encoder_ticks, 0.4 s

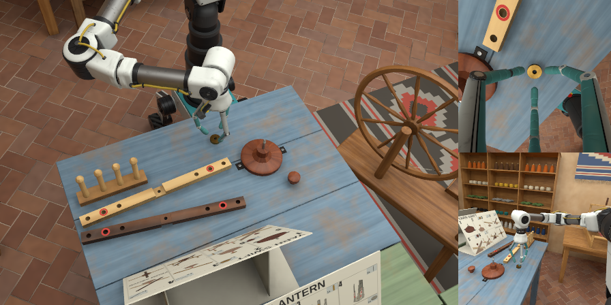R joints 74 54 -69 105 -101 96 49, 488 -212 41, 0 0 -100, -100 1 0, 44, tips 0 -29 200, 24 14 199, -25 14 199. Torso joints 274. Base. Camera 1230 -629 1187, -47 30 -83, 47 88 5
2887,2663,1261,3246,894,3141,2605,44,0,-29,200,24,14,199,-25,14,199,274,0,0,2048

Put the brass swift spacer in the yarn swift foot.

2885,2665,1260,3245,894,3140,2602,44,0,-29,200,25,15,199,-25,14,199,274,0,0,2048
